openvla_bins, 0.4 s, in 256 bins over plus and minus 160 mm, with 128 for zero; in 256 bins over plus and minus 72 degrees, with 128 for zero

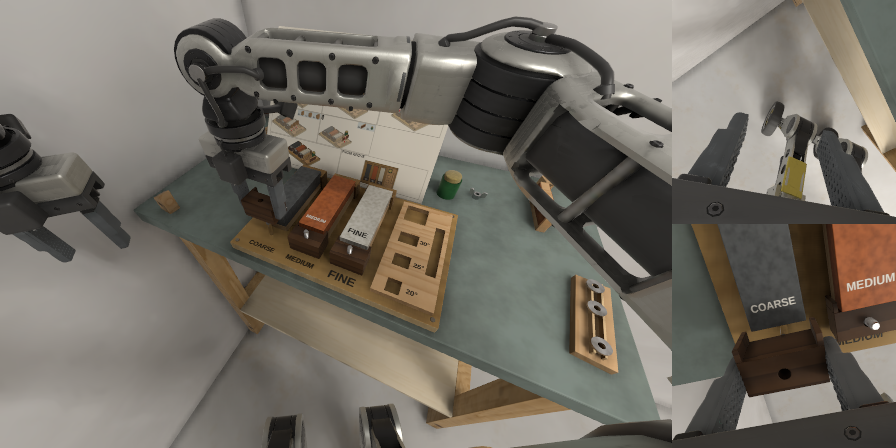R -124 -33 413, 0 67 75, 91 31 -27, 59. L -335 28 338, 0 66 75, 94 -25 22, 58. Base. Head -5 48. Camera 383, 0 -67 -75

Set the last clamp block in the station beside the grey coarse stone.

128 129 130 128 128 128 113 128 128 128 128 128 128 134 128 128 128 128 128
